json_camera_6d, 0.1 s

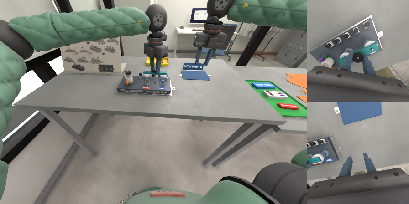R 233 -191 494, 0 72 69, 100 5 -6, 34. L 9 -171 539, 0 72 69, 71 49 -51, 29. Camera 1228, 0 -72 -69
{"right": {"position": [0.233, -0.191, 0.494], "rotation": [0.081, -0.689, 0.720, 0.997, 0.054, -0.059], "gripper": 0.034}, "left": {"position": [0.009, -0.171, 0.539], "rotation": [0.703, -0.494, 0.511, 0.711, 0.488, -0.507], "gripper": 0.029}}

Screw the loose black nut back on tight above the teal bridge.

{"right": {"position": [0.232, -0.191, 0.494], "rotation": [0.080, -0.689, 0.720, 0.997, 0.054, -0.059], "gripper": 0.034}, "left": {"position": [0.010, -0.170, 0.540], "rotation": [0.728, -0.475, 0.495, 0.686, 0.504, -0.525], "gripper": 0.020}}
